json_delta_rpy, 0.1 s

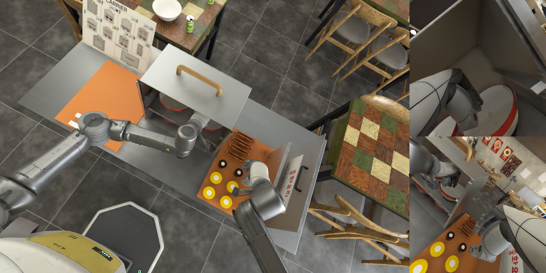R 583 -355 308, 0 0 -100, 98 19 0, 28, tips 15 28 134, 25 72 135, 6 73 135, -11 43 71. L 777 -114 230, 50 -3 -87, -86 4 -50, 0, tips 22 -47 87, 19 -51 134, 7 -47 80, -11 -44 72. Base. Camera 334 -156 1077, 37 1 -93, 45 -87 17

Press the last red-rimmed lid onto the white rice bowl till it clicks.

{"left": {"position": {"x": 3.6, "y": -6.0, "z": -0.7}, "rotation": {"roll": 0.1, "pitch": 0.0, "yaw": -0.5}}}
